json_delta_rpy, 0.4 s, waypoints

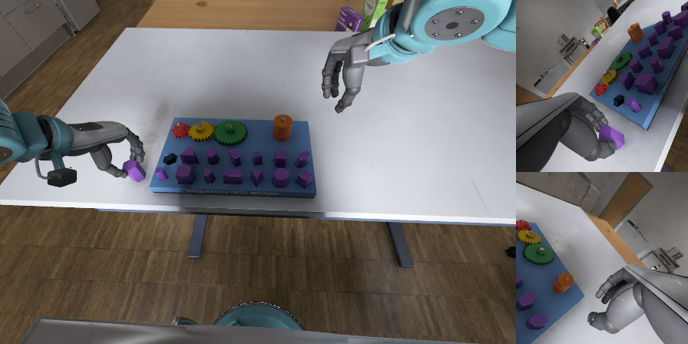R 531 -124 161, 1 0 -100, 96 27 0, 27, tips 15 26 124, 21 68 125, 4 68 125. L 438 289 49, 0 1 -100, -95 32 0, 28, tips 15 -25 124, 21 -68 126, 4 -68 126. Camera 182 4 427, 55 3 -83, 5 -100 0

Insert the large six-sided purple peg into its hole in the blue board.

{"right": {"position": {"x": 0.0, "y": 0.1, "z": 0.0}, "thumb": {"thumb_x": 0.3, "thumb_y": 0.3, "thumb_z": 0.0}, "index": {"index_x": 0.0, "index_y": -0.1, "index_z": 0.0}, "middle": {"middle_x": 0.1, "middle_y": -0.7, "middle_z": 0.0}}, "left": {"position": {"x": 0.0, "y": 0.0, "z": -4.0}, "grip": 0.09, "thumb": {"thumb_x": 1.9, "thumb_y": -18.3, "thumb_z": -5.6}, "index": {"index_x": 0.1, "index_y": 12.2, "index_z": -3.8}, "middle": {"middle_x": 0.9, "middle_y": 6.9, "middle_z": -2.9}}}
